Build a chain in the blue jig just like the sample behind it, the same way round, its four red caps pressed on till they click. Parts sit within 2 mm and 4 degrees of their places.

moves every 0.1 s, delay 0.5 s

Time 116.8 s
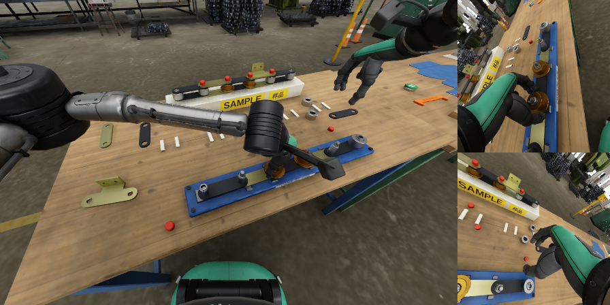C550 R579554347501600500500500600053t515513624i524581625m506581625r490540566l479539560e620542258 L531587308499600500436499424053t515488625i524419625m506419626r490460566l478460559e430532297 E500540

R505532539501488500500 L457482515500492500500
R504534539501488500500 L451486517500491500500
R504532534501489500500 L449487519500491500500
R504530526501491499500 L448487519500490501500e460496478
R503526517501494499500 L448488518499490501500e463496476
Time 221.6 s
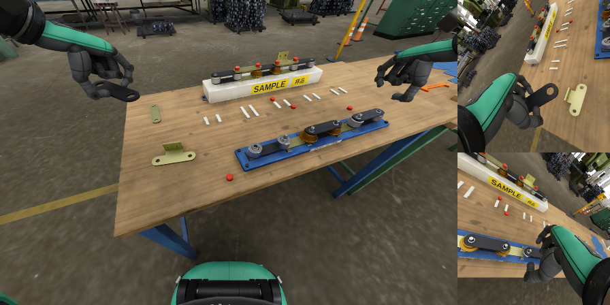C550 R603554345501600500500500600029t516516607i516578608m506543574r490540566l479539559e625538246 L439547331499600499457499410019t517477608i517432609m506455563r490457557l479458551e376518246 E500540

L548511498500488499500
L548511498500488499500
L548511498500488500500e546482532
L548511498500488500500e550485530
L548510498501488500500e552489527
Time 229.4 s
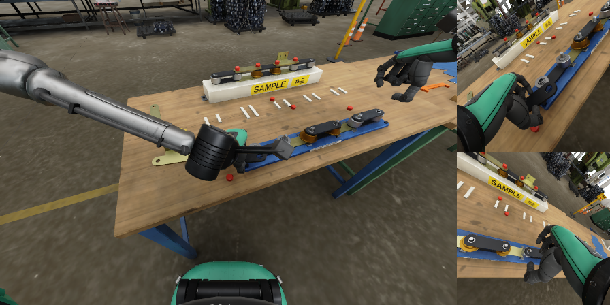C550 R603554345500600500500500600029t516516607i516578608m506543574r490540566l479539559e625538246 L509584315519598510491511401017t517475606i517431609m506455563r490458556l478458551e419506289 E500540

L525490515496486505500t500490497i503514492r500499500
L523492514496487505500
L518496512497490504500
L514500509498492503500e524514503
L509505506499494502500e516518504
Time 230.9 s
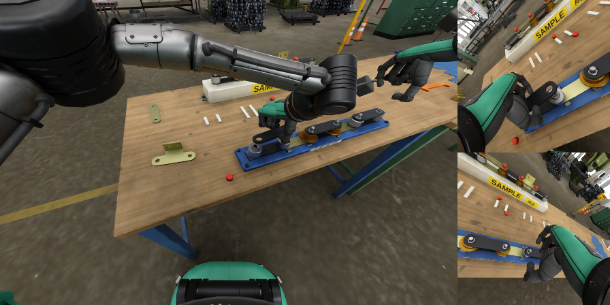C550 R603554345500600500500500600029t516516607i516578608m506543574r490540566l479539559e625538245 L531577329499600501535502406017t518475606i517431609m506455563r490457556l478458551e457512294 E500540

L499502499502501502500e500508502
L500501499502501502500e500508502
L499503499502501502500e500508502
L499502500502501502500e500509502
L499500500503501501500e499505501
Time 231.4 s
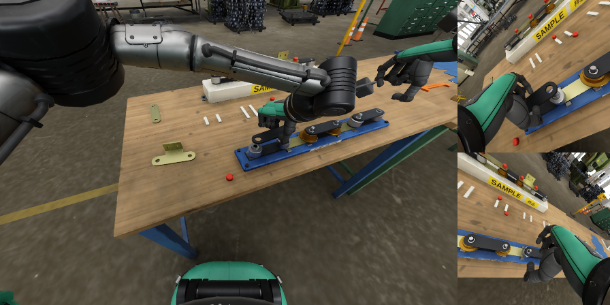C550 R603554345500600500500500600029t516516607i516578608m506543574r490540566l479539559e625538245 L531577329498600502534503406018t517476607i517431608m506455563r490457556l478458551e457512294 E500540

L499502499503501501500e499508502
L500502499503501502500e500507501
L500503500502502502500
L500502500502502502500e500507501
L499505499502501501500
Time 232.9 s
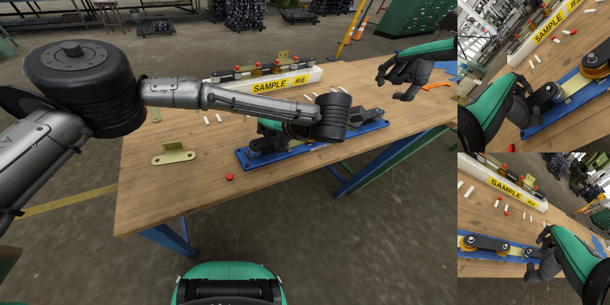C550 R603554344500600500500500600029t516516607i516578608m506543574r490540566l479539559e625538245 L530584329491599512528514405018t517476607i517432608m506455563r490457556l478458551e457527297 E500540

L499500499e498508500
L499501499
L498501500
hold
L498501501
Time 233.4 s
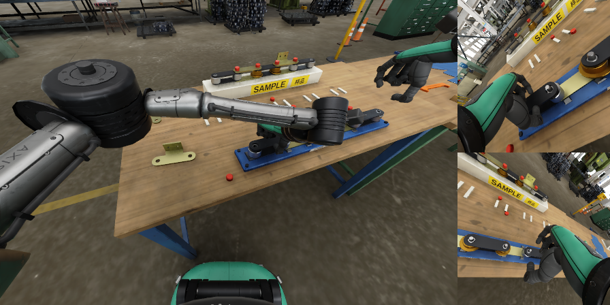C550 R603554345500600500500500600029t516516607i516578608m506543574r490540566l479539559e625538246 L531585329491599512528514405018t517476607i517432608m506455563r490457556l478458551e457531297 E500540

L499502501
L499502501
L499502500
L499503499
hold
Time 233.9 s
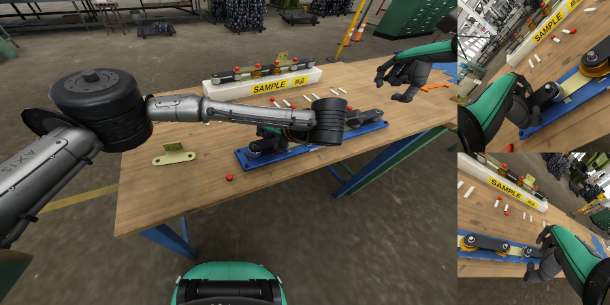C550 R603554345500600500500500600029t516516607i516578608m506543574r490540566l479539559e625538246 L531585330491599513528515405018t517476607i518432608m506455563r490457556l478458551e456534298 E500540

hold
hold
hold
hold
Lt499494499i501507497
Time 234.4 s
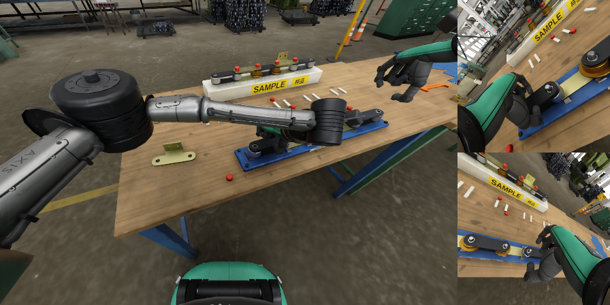C550 R603554345500600500500500600029t516516607i516578608m506543574r490540566l479539559e625538246 L531585330492599513528515405018t518476607i517432608m506455563r490457556l478458551e456534298 E500540

Lt500500499i500501500
Lt500501500i500499500
Lt500502500i500498500
Lt499503500i500497499
Lt499503500i500497500
Lt498507501i499493500m500501504r500502503l500501503
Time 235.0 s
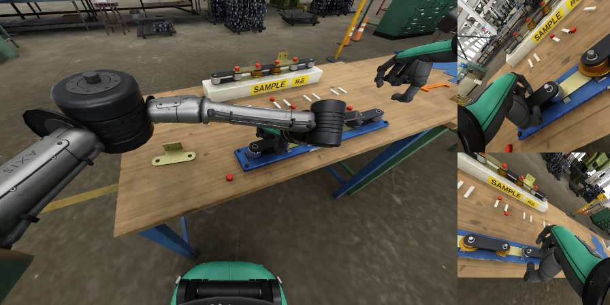C550 R603554345500600500500500600029t516516607i516578608m506543574r490540566l479539559e625538246 L531586330491599513528515405018t518477607i518431608m506455563r490457556l478458551e456534297 E500540

Lt499504500m500502507r500501503
Lm500502508r500502506l501502506
L500500500m500500506l500501503
Lm500499504
Lm500499503r500500502l500500502
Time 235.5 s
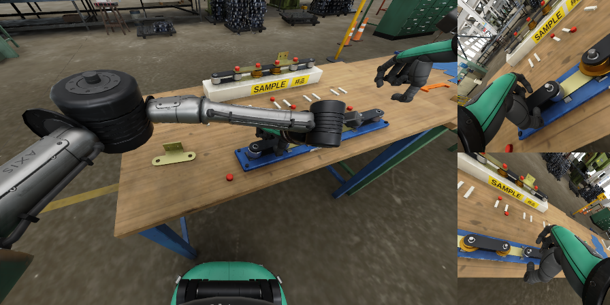C550 R603554345500600500500500600029t516516607i516578608m506543574r490540566l479539559e625538246 L530586329491599513528515405023t517480607i518428608m506455563r490457556l478458551e456534297 E500540

Lr500500502
hold
Lr500500502l500500502
Ri500501502m500500501
Rt501496508i501507510m499501512
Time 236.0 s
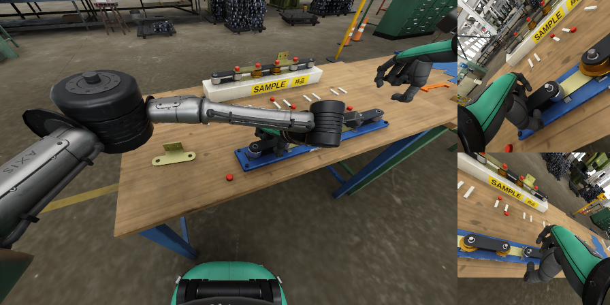C550 R603554345500600500500500600029t516516607i516578608m506543574r490540566l479539559e625538246 L530586330491599513528515405029t517484607i517423608m506456573r490459562l478460556e456534297 E500540

Rt502486515i502517516m498515535 Lr500501501l501500501
Rt498477515i505523513m499537546
Rt499477508i505516507m501557537
Ri506507502m502543518
Rt500494499i504504499m501527502
Rt499497499m500512499
Ri501503499
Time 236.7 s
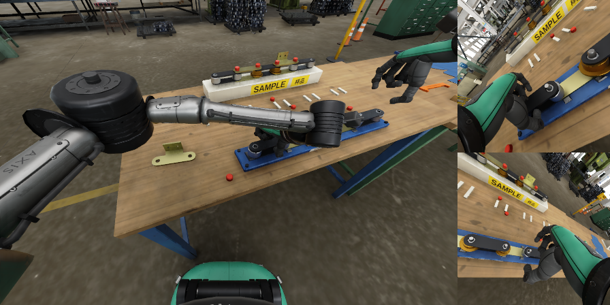C550 R603554345500600500500500600047t517508619i517591622m505548599r490540566l479539559e625538246 L530586330491599513528515405029t517484607i517423608m506456574r490460566l479460559e456534297 E500540

hold
L500496500
L500488500
L496479500
L487473501500501500500
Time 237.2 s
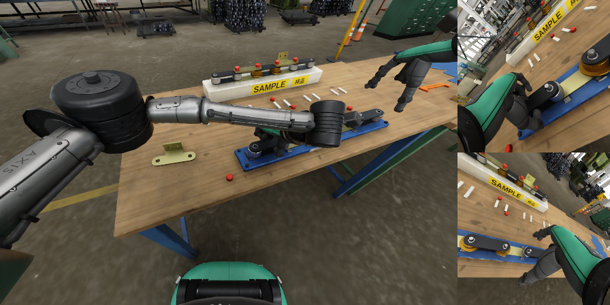C550 R603554345500600500500500600096t515488623i523602625m506604625r490540566l479539559e625538246 L530586330491599513528515405029t517484607i517423608m506456574r490460566l479460560e456534297 E500540

R496500499t500511502i500495501m500494500 L476471503499502500500
R487501499t500516502i500489501m500489500 L462475505498503500500e460486502
R477503498t500516501i500488500m500488500 L453479507499503499500e450487499
R468504498500499500500t500512500m500488500 L448481507499503499500
R460505497500498500500t500511500i500492499m500488500 L448480507498503499500
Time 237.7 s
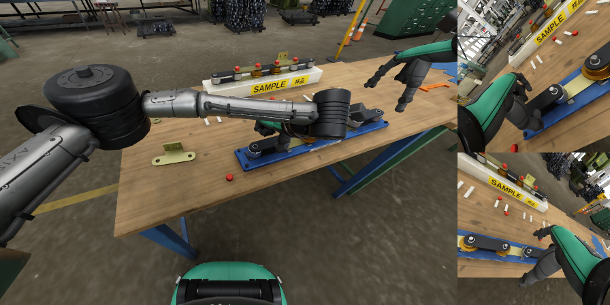C550 R603554345500600500500500600096t515487623i524605624m506606625r490540566l479539559e625538246 L529580330491599513528515405029t517484607i517423608m506456574r490460566l479460560e455533298 E500540

R453507496t500513500i500489500m500488500 L448481507498503500500
R448507495500499500500t500515500i500487500m500488500 L448481507498503500500e449494483
R445508496500498500500i500488500m500488500 L448481507498503500500e450493479
R444508496t500509500i500488500m501488500 L448480506498503500500e451495475
R445508496500499500500t500508500i500488500m501488500 L448480506499503499500e455498472
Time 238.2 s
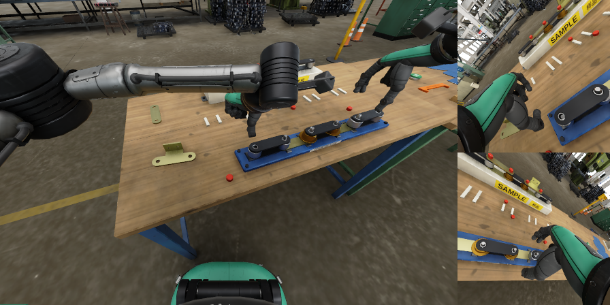C550 R592556344500600500499500600070t515506624i524592625m506591625r490540566l479539559e625540247 L508568332494599511523512403029t517484607i517423608m506456574r490460566l479460560e434527297 E500540

R445507495500499500500t500499500i500499500m500499500 L448480507499503499500e459499470
R445508495500498500500t501508498i500497499m500496499r500500499l500501499 L448481507499504500500e463501469
R445508496500498500500t500503500i500496500m500497500r499500500l500501500 L448481507498504500500e467500468
R445508496500498500500t501506499i500496500m500496500 L448481507498503499500e470500467
R445507496t501511497i499493499m499494498r500501498l500500498 L448480506499503499500
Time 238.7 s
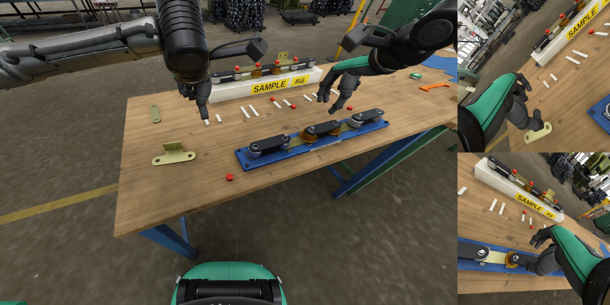C550 R564560342501600500496500600034t515523625i524573625m506572625r490540566l479539559e619546259 L480558335495600508518509402029t517484607i517423608m506456574r490460566l479460560e407524287 E500540

R445508495500498500500t500499500i500498500m500499500r500500501l500499501 L448482505499503500500
R445508496t500503500i500498500m500498500r501500500l500499500 L447481506498503500500
R445508496t499493502i500502501m500502501r500500502l500500501e461502524 L448481507498503500500
R445508495500498501500e461501521 L448481507499503499500
R444508495e458501519 L448481506499503499500
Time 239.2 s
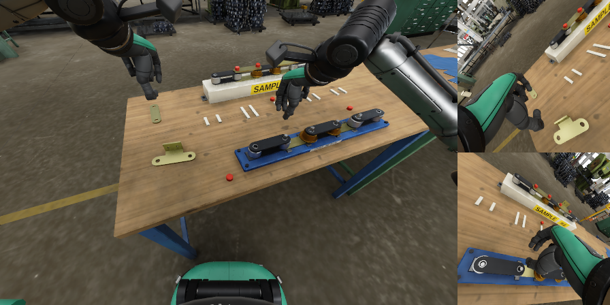C550 R535564339501600500493500600022t515530624i524567625m506566625r490540566l479540559e605551275 L453548339497600505511505401029t517484607i517423608m506456574r490460566l479460560e387524270 E500540

R445509495500498500500e456501517 L449482505498503500500
R445507496e455499514 L451482506499503500500
R445508496500498500500e457493512 L454484505499503500500
R444508495e461481511 L461488504499502500500
R446508495e461477509 L471495503499502500500
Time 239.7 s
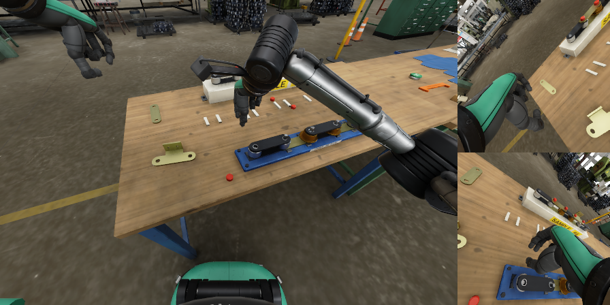C550 R506568337501600500491500600021t515529624i523566625m506565625r490540566l478539559e585554289 L426538343499600503505503400029t517484607i517423608m506456574r490460566l479460560e379525257 E500540

R447507496501499501500e458484505 L482504502
R451509496500498501500e459494500 L491509501
R459513496500498501500e467494498 L496506501
R471516497e479489499
R485517499e491489500
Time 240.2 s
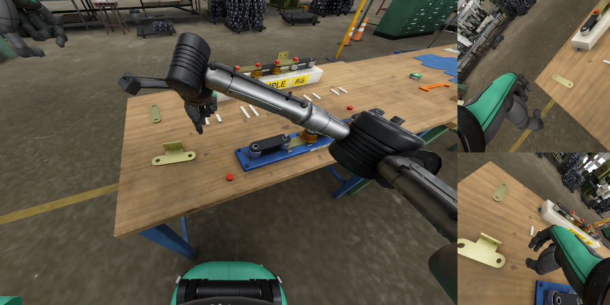C550 R476573335502600500488500599023t515528624i523566625m506565625r490541566l478539559e562550296 L403530345500600500500500400029t517484607i517423608m506456574r490460566l479460560e377524252 E500540

R495514500e499493501
hold
R500502500
hold
hold
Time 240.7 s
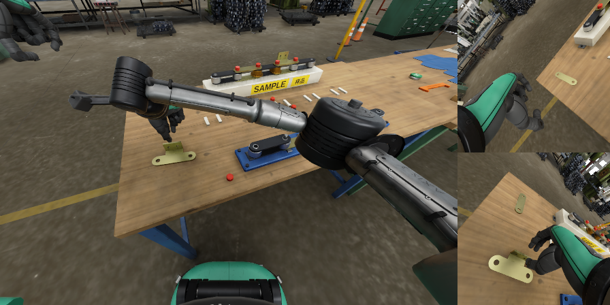C550 R455580333502600501486500599023t515528624i523566625m506565625r490541566l478539559e543544297 L399533346500600499499499400029t517484607i517423608m506456574r490460566l479460560e376525251 E500540

hold
R501505500
R501510500e502498501
R501515500e502494501
R500516500500499500500e502498500
R500514500e501503499
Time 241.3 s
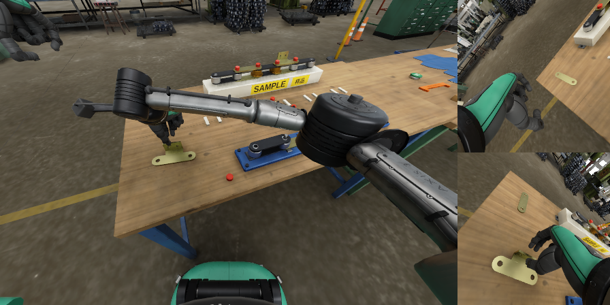C550 R454582333501600501486500599023t515528624i523566625m506565625r490541566l478539559e542542297 L399533346500600499499499400029t517484607i517423608m506456574r490460566l479460560e376525251 E500540

R500512500
R500506500
hold
hold
Rt500503500i500497500m500498500
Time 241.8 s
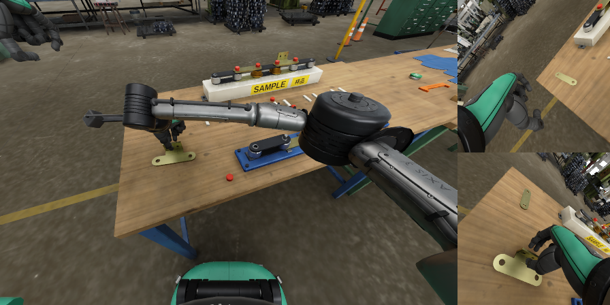C550 R455589333502600501485500599023t515528624i523566625m506565625r490541566l478539559e543541297 L399533346500600500499500400029t517484607i517423608m506456574r490460566l479460560e376525251 E500540

Rt500505500i500495500m500496500
Rt500505500
Rt500504500i500495500m500496500
Rt500504500i500495500m500496500
Rt500504500i500495500m500496500
Rt500504500i500494500m500496500
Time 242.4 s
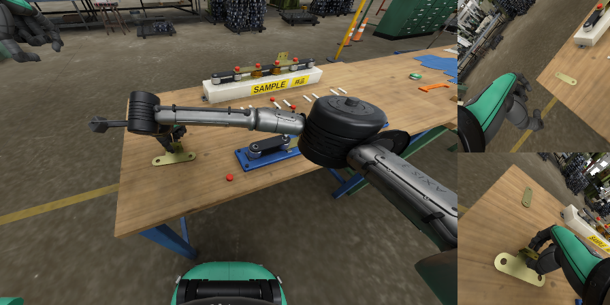C550 R455592333501600501485500599022t515528624i523565625m506565625r490541566l478539559e543543297 L399533346500600499499499400029t517484607i517423608m506456574r490460566l479460560e376525251 E500540

Rt500504500i500494500m500496500
Rt500504500i500497500m500496500
Rt500501500i500500499m500495500
Rt501507498i499494498m500498499r500500499
Rt501514495i498491497m500495497r500500497l501500498
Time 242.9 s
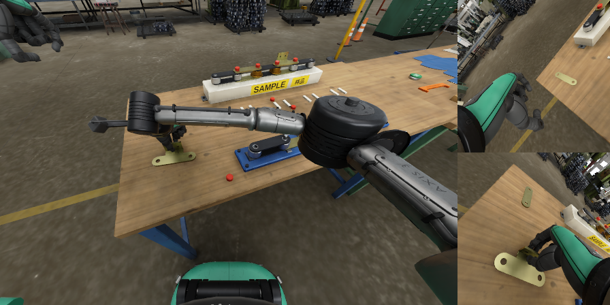C550 R455592333501600501485500599008t515535624i523557626m506559625r490541566l478539559e543543297 L399533346500600499499499400029t517484607i517423608m506456574r490460566l479460560e376525251 E500540

Rt502520492i497488496m500492495
Rr500500497l501501497
Rt502520492i498488495m499491496r500500497
Rr500500497l501500498
Rr500500497l500500498
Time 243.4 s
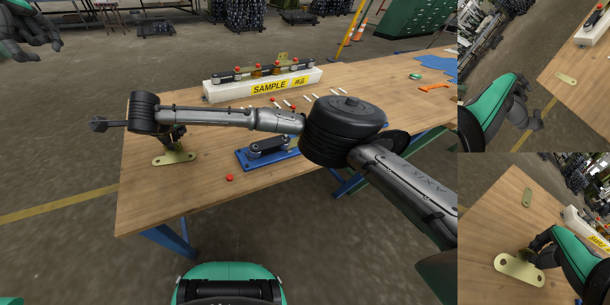C550 R455592334501600501485500599002t515538625i524555626m506555626r490541566l478539559e543543297 L399533346500600499499499400029t517484607i517423608m506456574r490460566l479460560e376525251 E500540

hold
R500495500t503520492i496489496r500500497l500500498
R500489500
R501480500r500501497l500501498
R504474500
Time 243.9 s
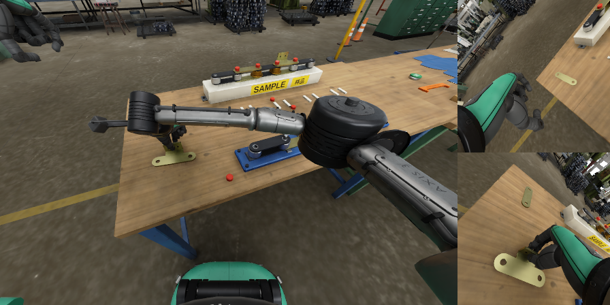C550 R455592333501600501485500599000t515539624i525553626m506554625r490540562l479540556e543543297 L399533346500600499499499400029t517484607i517423608m506456574r490460566l479460560e376525251 E500540

R515473502 L501499499
R527476506499500500500r499501499l500501499
R541484509498499500500e539493503
R550489511498498500500e547495501
R555493512498498499500r500502499e550498497
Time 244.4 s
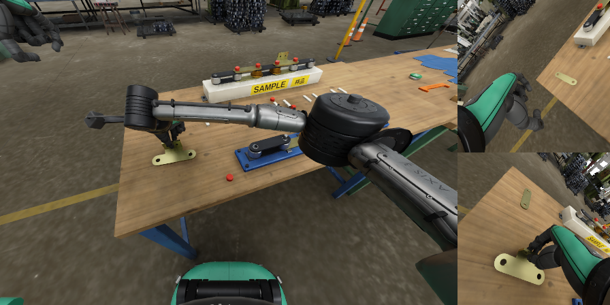C550 R455588333501600501485500599000t515539624i524553626m506554625r490540558l479540553e543541297 L399533346500600499499499400029t517484607i517423608m506456574r490460566l479460560e376525251 E500540

R555494512497498499500e550499493
R555494512e547499490
R555494511497499499500e545499487
R555493512497499499500e543499485
R555493512498498499500e541498482
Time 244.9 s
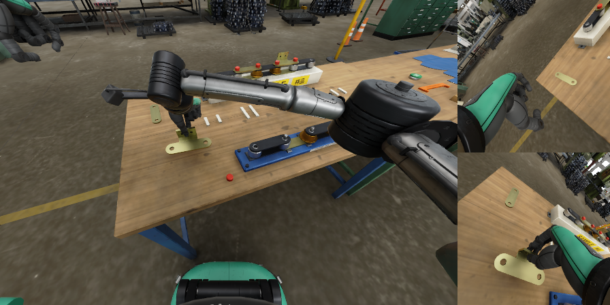C550 R471578337501600499484501599000t515538624i524553626m506554625r490542556l478542551e559538298 L399533346500600499499499400029t517484607i517423608m506456574r490460566l479460560e376525251 E500540

R555494512498498499500e538499480
R554493512e535497479
R554494511497499499500e532498479
R555493512497498499500e529498478
R555493513e526497478
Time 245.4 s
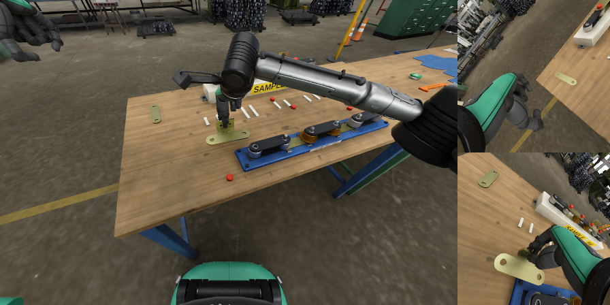C550 R500575343502600495481505598000t515538624i524553626m506554625r490543556l478542551e584537293 L399533346500600500499500400029t517484607i517423608m506456574r490460566l479460560e376525251 E500540

R554494512498499499500e522497479
R555494511497499499500e519498480 L500500499
R555493512498498500500e517497481
R554494512498498500500e514498484
R554493512498498499500e511498487
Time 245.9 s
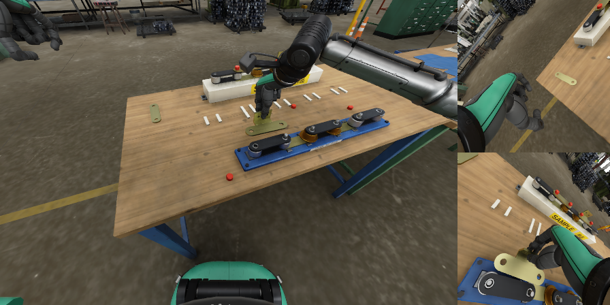C550 R529572349503600491478509597000t515538624i524553626m506554625r490543556l478542551e602536281 L399533346500600499499499400029t517484607i517423608m506456574r490460566l479460560e376525251 E500540

R554493512498499499500e508497490
R554493512498499499500e506497491
R554493511498499499500
R552494511498499499500
R545497510498499499500
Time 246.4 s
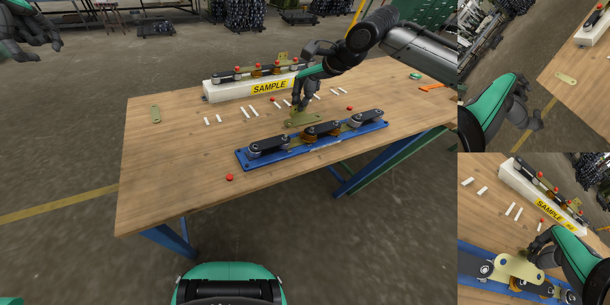C550 R558570356504599488475512596000t515538624i524553626m506554625r490543556l478542551e612535272 L399533346500600499499499400029t517484607i517423608m506456574r490460566l479460560e376525251 E500540

R537500508499499499500
R524505505
R513510503
R504507501
hold
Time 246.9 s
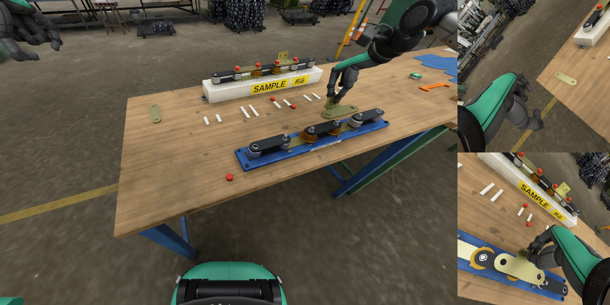C550 R589567362505599484473517595000t515538624i524553626m506554625r490543556l478542551e614534269 L399533346500600500499500400029t517484607i517423608m506456574r490460566l479460560e376525251 E500540

R500499499
hold
hold
R499498500499499500500
hold
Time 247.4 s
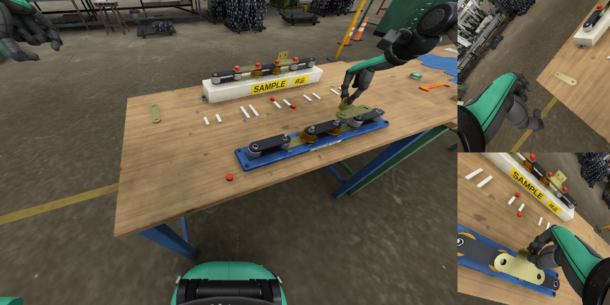C550 R598570364506598483472517595000t515538624i524553626m506554625r490543556l478542551e614535269 L399533346500600499499499400029t517484607i517423608m506456574r490460566l479460560e376525251 E500540

R499498500500500500500
hold
hold
R501502500
R501506501500501501500
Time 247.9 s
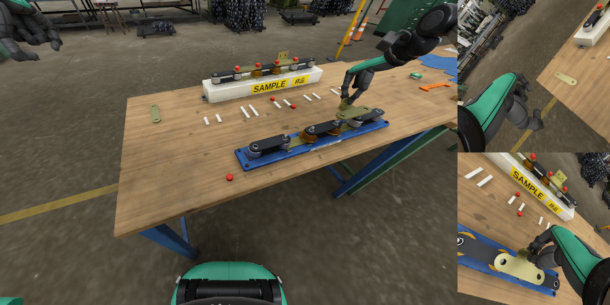C550 R598570364506598483472518594000t515538624i524553626m506554625r490543556l478542551e614535269 L399533346500600499499499400029t517484607i517423608m506456574r490460566l479460560e376525251 E500540

R501507501
R501507501
R500507500
R500507499
R500508499500501500500
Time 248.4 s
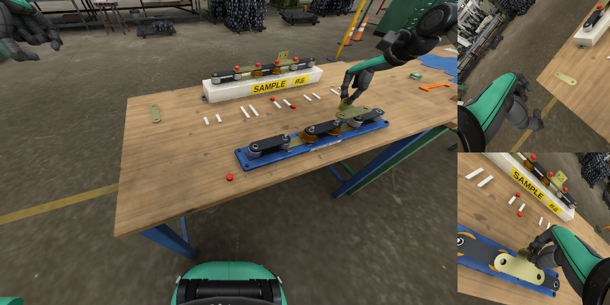C550 R598570365506598483472518594000t515538624i524553626m506554625r490543556l478542551e614535269 L399533346500600499499499400029t517484607i517423608m506456574r490460566l479460560e376525251 E500540

R500509500
hold
hold
R501501498
hold
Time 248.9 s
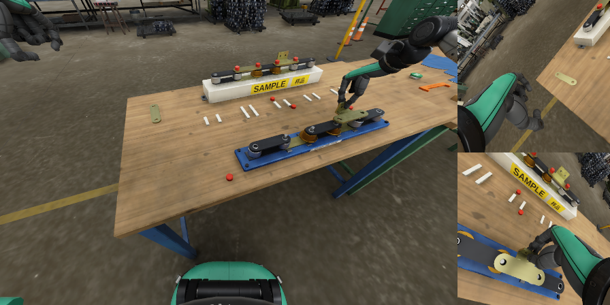C550 R599575365505599483473517595000t515539624i524553626m506554625r490543556l478542551e614537269 L399533346500600499499499400029t517484607i517423608m506456574r490460566l479460560e376525251 E500540

hold
R501499498500500500500
R501497498501500500500
R502497497502499501500
R501498497502499501500
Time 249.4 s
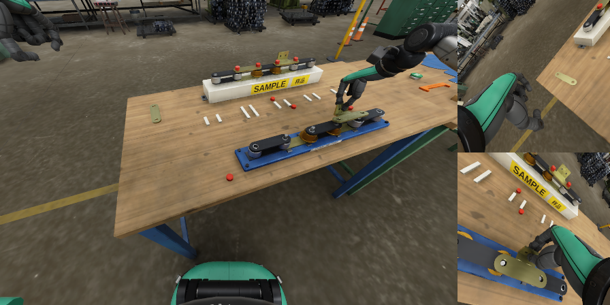C550 R598577365504599484474517595000t515540624i524553626m506555625r490543556l478542551e614537268 L399533346500600499499499400029t517484607i517423608m506456574r490460566l479460560e376525251 E500540

R501498498502500501500
R501498498503500501500
R501498498503500501500
R501498498503500501500
R501499498502500501500
R501499498503500501500
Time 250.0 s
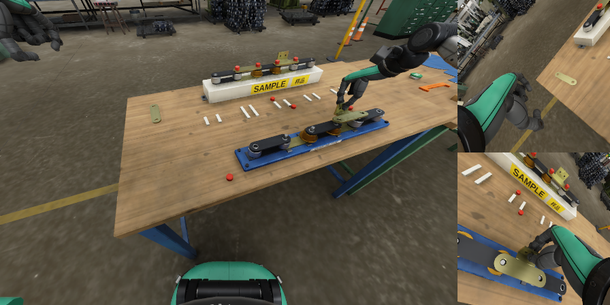C550 R598576365504599486473514595000t515540624i524554626m506555625r490543556l478542551e615537267 L399533346500600499499499400029t517484607i517423608m506456574r490460566l479460560e376525251 E500540

R501499498503500501500
R501498498503500501500
R501498498502500502500
R501498498502500502500
R501498498503500501500
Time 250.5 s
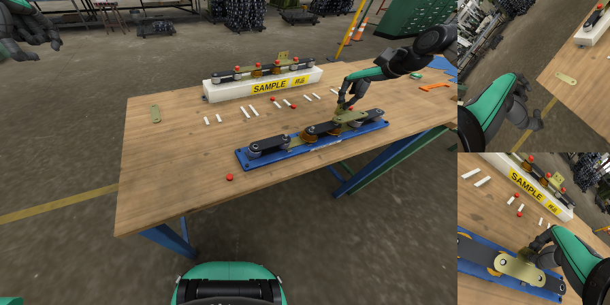C550 R599575365502600491473509596000t515540624i524553626m506555625r490543556l478542551e617538264 L399533346500600499499499400029t517484607i517423608m506456574r490460566l479460560e376525251 E500540

R501498498503500501500
R500498498503499501500
R500499498503499501500
R501498499503500501500e503496494
R501498499503500501500
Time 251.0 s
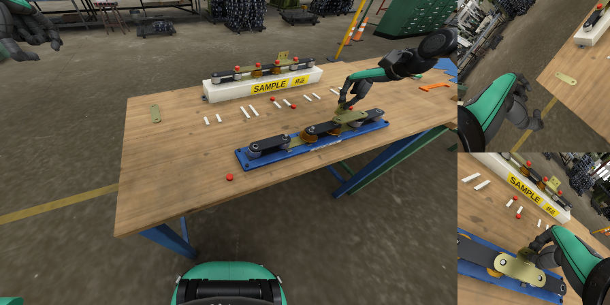C550 R599575364499600496472503596000t515540624i524553626m506555625r490543556l478542551e619538261 L399533346500600499499499400029t517484607i517423608m506456574r490460566l479460560e376525251 E500540

R500497499503500501500
R500497499503500501500
R500497499503500501500
R500498499503500501500
R500501499502500501500
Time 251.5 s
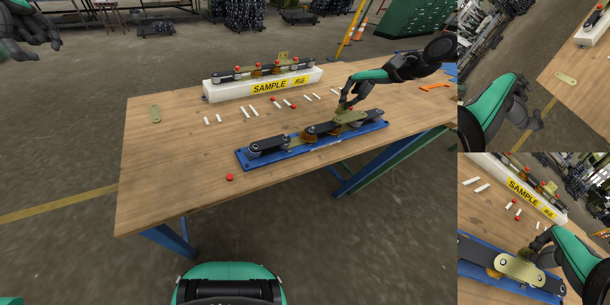C550 R599575364498600502472498596000t515539624i524553626m506555625r490543556l478542551e620538258 L399533346500600499499499400029t517484607i517423608m506456574r490460566l479460560e376525251 E500540

R500504499501500501500
R500507499
R500508500
R500506499
R500503499500500500500
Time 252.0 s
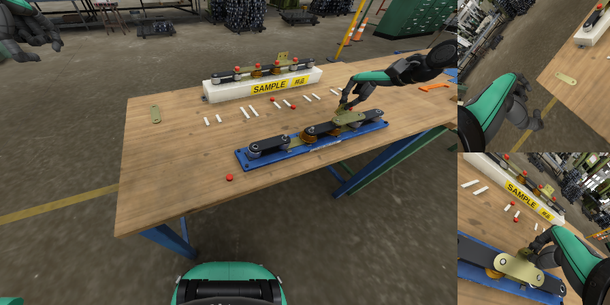C550 R599575364496600507472492596000t515539624i524553626m506554625r490543556l478542551e622538255 L399533346500600499499499400029t517484607i517423608m506456574r490460566l479460560e376525251 E500540

hold
hold
hold
Rt502515494i498491496m500493496
Rt501505499i499497499m500498499
